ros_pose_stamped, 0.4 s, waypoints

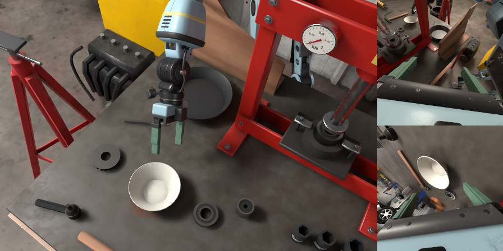R 615 -660 125, 66 -20 -72, -50 60 -63, 110. L 436 21 325, -9 -82 -57, -98 19 -11, 110. Camera 1072 -698 947, -52 11 -84, 18 98 1
right_pose: {position: {x: 0.6149, y: -0.6601, z: 0.1252}, orientation: {x: -0.375, y: 0.849, z: -0.244, w: 0.281}}
right_gripper: {position: 0.1100}
left_pose: {position: {x: 0.4361, y: 0.0207, z: 0.3253}, orientation: {x: 0.543, y: -0.699, z: 0.334, w: 0.326}}
left_gripper: {position: 0.1100}

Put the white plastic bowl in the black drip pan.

right_pose: {position: {x: 0.5971, y: -0.6713, z: 0.1110}, orientation: {x: -0.539, y: 0.789, z: -0.256, w: 0.145}}
left_pose: {position: {x: 0.4360, y: 0.0207, z: 0.3255}, orientation: {x: 0.543, y: -0.699, z: 0.334, w: 0.326}}
